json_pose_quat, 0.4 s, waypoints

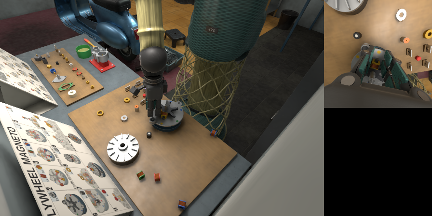R 674 -52 88, 1 0 -100, -76 -65 -1, 28. Base. Camera 1115 207 655, -60 -30 -74, -48 88 3
{"arm": {"position": [0.674, -0.052, 0.088], "rotation": [0.002, -0.908, 0.418, -0.004], "gripper": 0.028}, "base": [0.000, 0.000, 0.000]}

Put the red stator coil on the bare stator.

{"arm": {"position": [0.683, -0.043, 0.108], "rotation": [0.002, -0.907, 0.420, -0.004], "gripper": 0.036}}
